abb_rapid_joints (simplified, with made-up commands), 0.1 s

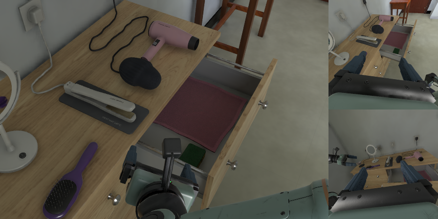R joints -10 -34 -7 146 85 46 60, 228 -62 324, 55 83 -7, 83 -56 -9, 94. L joints 57 -28 -15 127 59 71 43, 184 398 252, 83 -21 -52, -41 -86 -30, 94. Torso joints 274. Camera -156 499 779, 65 -20 -73, -27 -96 3
T_ROB_R: MoveAbsJ [-10.4,-33.8,-7.4,146.5,85.2,46.4,59.7], v10, fine, tool0;
T_ROB_R: g_MoveTo 94.0;
T_ROB_L: MoveAbsJ [57.0,-27.6,-14.9,127.1,59.2,70.7,43.4], v10, fine, tool0;
T_ROB_L: g_MoveTo 94.0;
Set_torso [274.4];

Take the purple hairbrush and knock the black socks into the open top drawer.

T_ROB_L: MoveAbsJ [59.6,-21.0,-2.3,118.4,46.4,62.1,57.2], v600, fine, tool0;
